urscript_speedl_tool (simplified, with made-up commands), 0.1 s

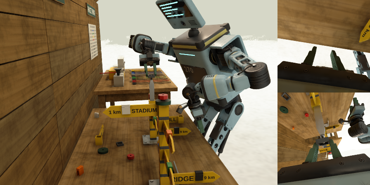R 58 222 1356, 5 69 -72, 100 -2 5, 35. L 302 498 1232, 27 96 0, 2 0 100, 44. Base. Camera 610, -1 23 97, 100 4 0

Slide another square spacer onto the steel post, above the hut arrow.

right: speedl(in_tool([0.107, -0.004, 0.099, 0.00, 0.00, 0.00]), a=5)
right: rq_move(188)
left: speedl(in_tool([0.000, 0.000, 0.000, 0.00, 0.00, 0.00]), a=5)
left: rq_move(153)
set_base([0.000, 0.000, 0.00])
